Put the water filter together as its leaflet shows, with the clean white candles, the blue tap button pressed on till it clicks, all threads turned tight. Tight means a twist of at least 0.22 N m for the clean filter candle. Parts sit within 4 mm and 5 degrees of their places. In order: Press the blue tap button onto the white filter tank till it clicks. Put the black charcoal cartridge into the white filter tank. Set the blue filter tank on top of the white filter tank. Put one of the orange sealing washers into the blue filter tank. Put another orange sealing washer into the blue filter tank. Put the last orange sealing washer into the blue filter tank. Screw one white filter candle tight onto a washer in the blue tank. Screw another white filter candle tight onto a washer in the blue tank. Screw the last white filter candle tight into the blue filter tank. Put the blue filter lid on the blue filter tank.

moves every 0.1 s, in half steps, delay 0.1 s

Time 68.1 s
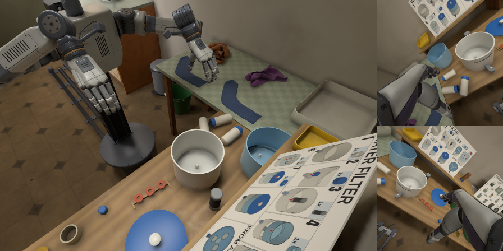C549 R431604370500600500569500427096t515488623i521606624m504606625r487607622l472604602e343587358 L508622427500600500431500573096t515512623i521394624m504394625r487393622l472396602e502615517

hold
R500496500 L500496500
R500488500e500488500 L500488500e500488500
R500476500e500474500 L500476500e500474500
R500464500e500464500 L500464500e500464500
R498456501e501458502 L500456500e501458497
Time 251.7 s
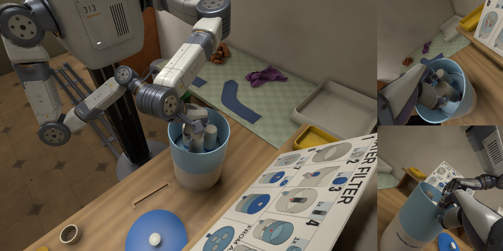C549 R484629372546582466566443451000t515538624i524554625m507553625r490543556l478542551e376636365 L504623345503600497431500427026t514482624i515427625m506455563r490457556l478458551e516559401

hold
L500500500
hold
hold
L502508499
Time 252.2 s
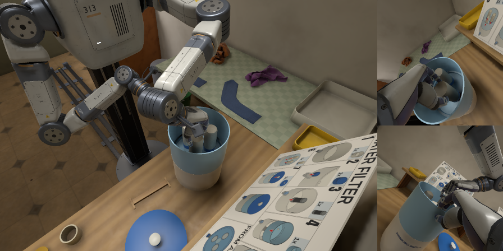C549 R484629372546582466566443451000t515538624i524554625m507553625r490543556l478542551e376636365 L503625345503600497431500427026t514482624i515427625m506455563r490457556l478458551e516560401

L502514496
L504516495
L503516498e498520501
L502514499e499524503
L500510500e498522501
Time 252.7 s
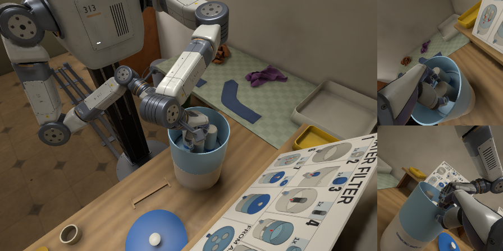C549 R484629372546582466566443451000t515538624i524554625m507553625r490543556l478542551e376636365 L504629345503600497431500427026t514482624i515427625m506455563r490457556l478458551e515564401

L498508501
L498506501
L497506502501500502500
L497506502505500504500
L497504502505500504500t503482496
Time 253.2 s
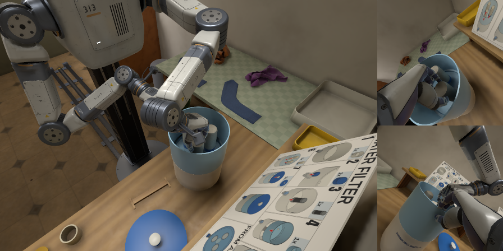C549 R484629372546582466566443451000t515539624i524554625m507553625r490543556l478542551e376636365 L503631345502600498431500427026t514482624i514427625m506455563r490457556l478458551e514566401

L495506503
L497506502501500502500
hold
L497504502501500502500
hold
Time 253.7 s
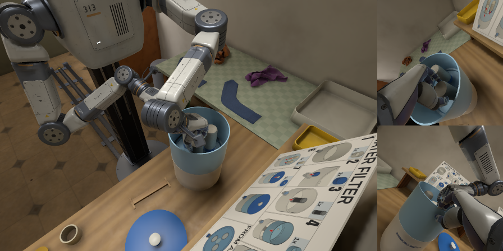C549 R484629372546582466566443451000t515539624i524554625m507553625r490543556l478542551e376636365 L503631345501600500431500427026t515482624i515427625m506455563r490457556l478458551e514566401

L498504501501504502500i502518496
L498504501500524500500t500482497
L498504501500548500500e517470508
L498504501500574500500i503518496e525450513
L497504499501594502500
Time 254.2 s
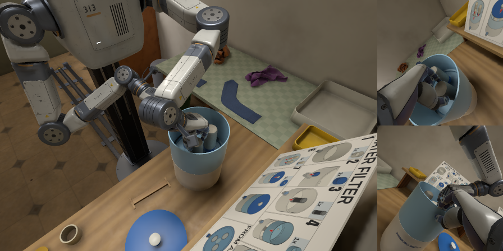C549 R484629372546582466566443451000t515539624i524554625m507553625r490543556l478542551e376636365 L503631345501600500416501446026t516482624i514427625m506455563r490457556l478458551e518560403

L498506501501604502500
L500506500501606502500
L500504500500606500500
L498506501500606500500e550470561
Re503506501 L498506501500606500500
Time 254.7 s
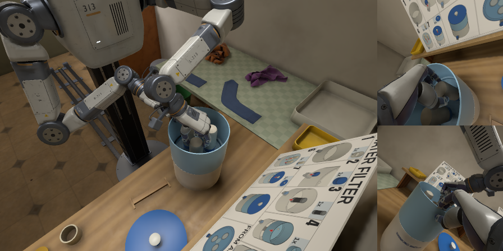C549 R484629372546582466566443451000t515539624i524554625m507553625r490543556l478542551e376636365 L503631345501600500408501540026t515482624i515427625m506455563r490457556l478458551e531552416

L498504501501606502500
L498506501501606502500
L498506501500604500500e529478557
Re500500500 L498506501500590500500
L498506501501576502500
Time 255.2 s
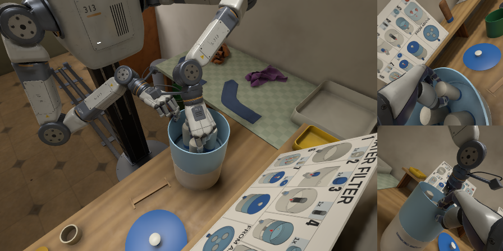C549 R484629372546582466566443451000t515539624i524554625m507553625r490543556l478542551e377636365 L503631345501600500481500598026t515482624i515427625m506455563r490457556l478458551e539544431

L497506502501568502500
L498506501499556503500
L500506500499542503500e490478492
L502504499500536500500e511526510
L500504500500536500500
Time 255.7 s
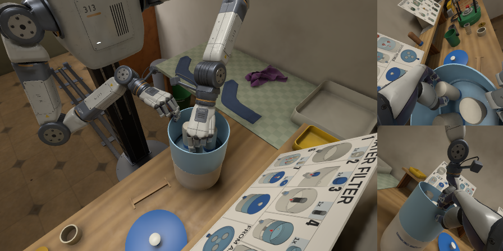C549 R484629372546582466566443451000t515539624i524554625m507554625r490543556l478542551e376636365 L502631345501600500533500595026t515482625i515428625m506455563r490457556l478458551e538538430

L500506500501536502500e527584528
L500506500501538502500e521590527
L500504500500554500500e511608517
L498504501500570500500e497608499
L500506500501580502500
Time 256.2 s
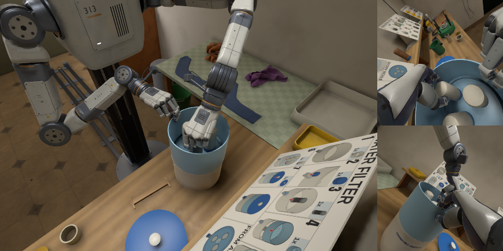C549 R484629372546582466566443451000t515539624i524554625m507553625r490543556l478542551e377636365 L502631345501600500569499573026t516482625i515428625m506455563r490457556l478458551e542562435

L498506501501592502500
L498506501500602500500
L500506500500606500500e444510410
L500506500503606501500
Rt503518493i498492497 L500506500502608499500
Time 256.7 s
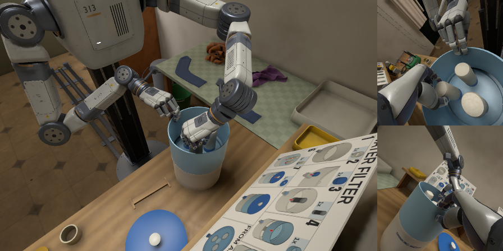C549 R484629372546582466566443451000t515539624i524554625m507553625r490543556l478542551e376636365 L502631345500600499600500491026t516482625i515428625m506455563r490457556l478458551e529569416

L500506500502606499500e421494420
L501506502502606499500t498481496
L500504500502598499500
L500504500502578499500e452490461
L498504501502554499500
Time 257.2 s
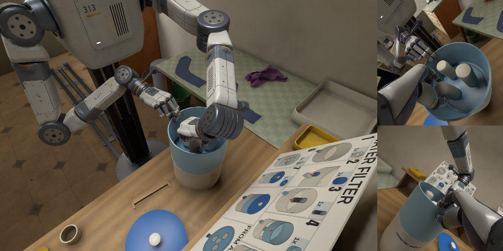C549 R484629372546582466566443451000t516539624i524554625m507553625r490543556l478542551e376636365 L503631345500600499552499414026t515482625i515428625m506455563r490457556l478458551e513567400

L498504501502528499500
hold
hold
L499504498t500484497i502515497
L499502498500496500500t500493499i501506499
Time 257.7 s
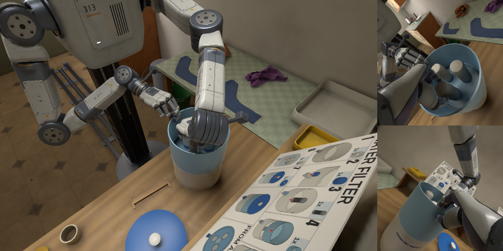C549 R484629372546582466566443451000t516539624i524554625m507553625r490543556l478542551e376636365 L503631345500600500535500406026t515482625i515428625m506455563r490457556l478458551e511566398

L499502498500480500500t500501500i500499500
L499502498500460500500t500503500i500498500
L499502498500432500500t500505500i499496500e534506524
L500502500500408500500t501507500i500492500m500501504r500502504l500501503
L503498501500396500500t500504500i500493500m500502507r500501503
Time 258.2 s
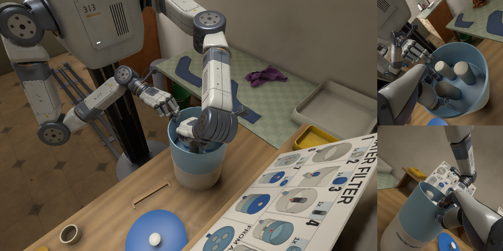C549 R484629372546582466566443451000t516539624i524554625m507553625r490543556l478542551e376636365 L502632345501600500569499427032t515486625i515423625m506455563r490457556l478459551e518568404

L503498501498396501500t500501500i500496500m500502508r500502507l501502506e578508579
L501498502498396501500m500500506
L500498500499396503500m500500504r500500504l500500503e569500591
L500498500499396503500r500500502l500500502
L500498500498396501500r500500502e552482587
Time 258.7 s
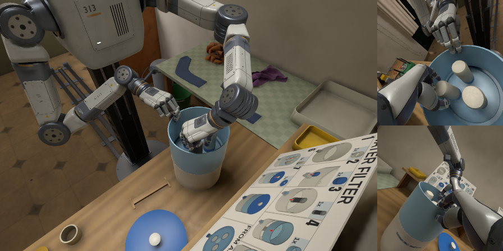C549 R484629372546582466566443451000t516539624i524554625m507553625r490543556l478542551e376636365 L503632345501600501599499516036t515488625i515418625m506457573r490459564l478460558e536569426

L498498501498408501500m500500501
L498498501498418501500l501500501e527452547
L500500500497426499500
L500498500497436499500e509434511
L498500501498444501500
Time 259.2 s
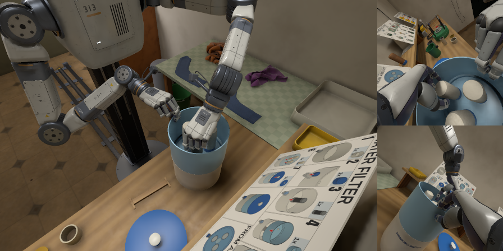C549 R484629372546582466566443451000t516539624i524554625m507553625r490543556l478542551e376635365 L503631345501600500557499582036t515488625i515418625m506457574r490459565l479461559e543556437

L500500500501446502500e498462497
L498500501501442502500e500498500
L500500500500440500500
L502498499500438500500
L502500499500432500500
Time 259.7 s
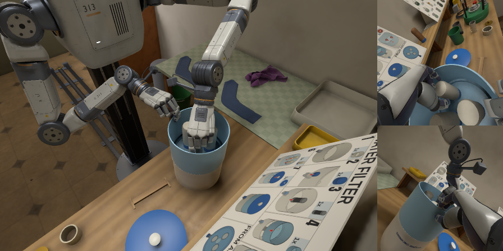C549 R484629372546582466566443451000t516539624i524554625m507553625r490543556l478542551e376635365 L503631345500600501507499600036t515488625i515418625m506457574r490459566l479461559e543554437

L502500499499416498500e486532471
Re502506499 L500500500499402498500
L499498498500396500500e465524432
L499498498500396500500
L499500498502396499500e451522425
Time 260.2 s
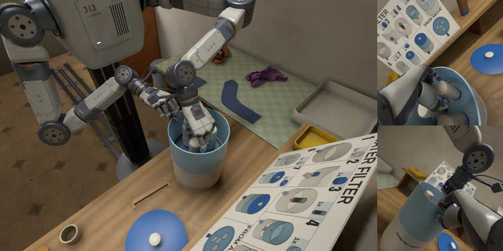C549 R484629372546582466566443451000t516539624i524554625m507553625r490543556l478542551e377636365 L503631345499600499429500571036t515488625i515418625m506457574r490459566l479461559e536562424

L498502501503398498500
L498500501503396498500
L498502501503396501500e442512437
L498502501503396501500e442476437
L500498500502404499500
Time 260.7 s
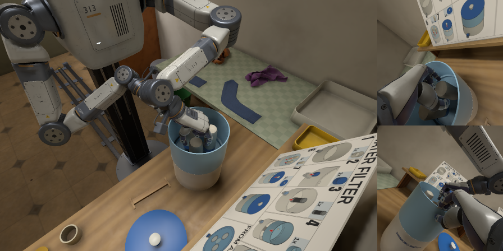C549 R484629372546582466566443451000t516539624i524554625m507553625r490543556l478542551e376636365 L503631345500600499402500482036t515488625i515418625m506457574r490459566l479461559e521565406

L498498501502428499500
L499500503501452502500
Rt501518493i498493498 L500500500501474502500
L500500500500488500500
L498502501500496500500
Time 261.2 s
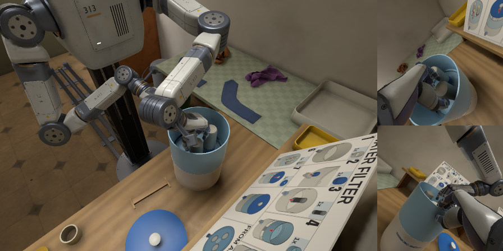C549 R484629372546582466566443451000t515539624i524554626m507553625r490543556l478542551e377636365 L503631345500600500423500436036t515488625i515418625m506457574r490459566l479461559e515569402

hold
L500500500
hold
Lt500495500i500505500
L500502500
L501506502i500505500
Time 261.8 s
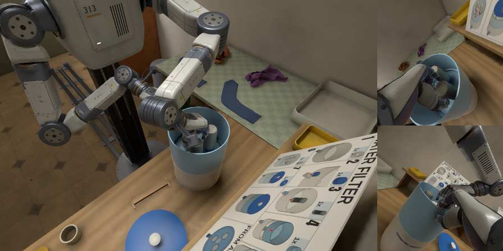C549 R484629372546582466566443451000t515539624i524555626m507553625r490543556l478542551e377636365 L503631345500600500424500435031t515485625i515421625m506457574r490459566l479461559e515569402

Lt500496500i500505500
Lt500496500i500505500
L500502500t500501500i500505500
Lt500499500i500502500
L500504500t501491499i501508499m500500499r500500499l500500499
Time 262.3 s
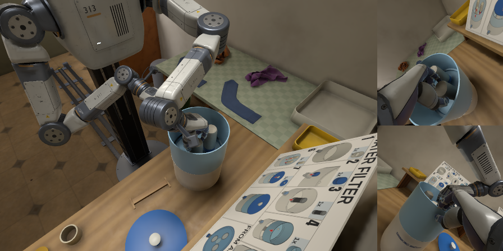C549 R484629372546582466566443451000t515539624i524555626m507553625r490543556l478542551e377636365 L503632346500600500424500435028t515484625i515426626m506457574r490459566l479461559e516569402

L499504498500502500500t501484497i502514497m500500497r500500497l500500497e499492498
L499502498500512500500t501481496i502517496e503478498
L502502499500526500500t501483497m500500497r500500497l501500497e508474502
L502502499500546500500t501482497i502519496m500500497r500500497
L502502499500566500500m500500497l501499498e530468521
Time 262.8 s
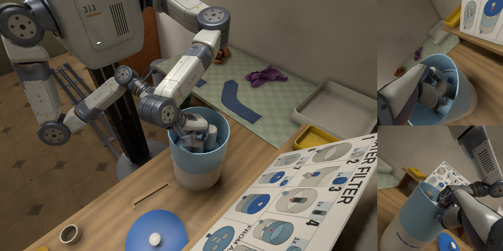C549 R484629372546582466566443451000t515539624i524555626m507553625r490543556l478542551e376635365 L503632345500600500412500452025t515482624i515427625m506457570r490459561l479461555e518564403

L502502499500584500500m500500497r500500497l500499498
L502502499500596500500
L501502497500602500500i503518496m500500497r500499497l500500498
L501502497500604500500
L501502497500604500500m500500497r500499498l500499498
